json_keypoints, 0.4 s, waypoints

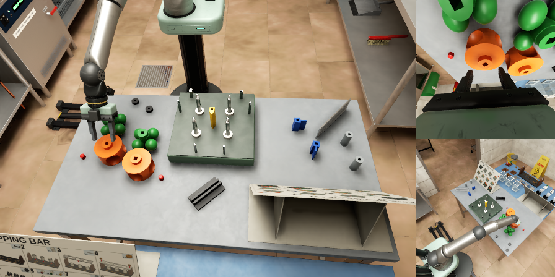R 830 -156 106, 52 0 -86, 0 100 0, 58. Base. Camera 1370 330 912, -56 -11 -82, -10 99 -7
{"arm": {"points": [767.6, -155.5, 209.0, 829.6, -194.7, 106.3, 829.6, -116.4, 106.3]}, "base": [0.0, 0.0, 0.000]}

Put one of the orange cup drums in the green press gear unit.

{"arm": {"points": [767.1, -156.0, 180.7, 829.1, -195.3, 78.1, 829.2, -116.9, 78.0]}, "base": [0.0, 0.2, 0.000]}
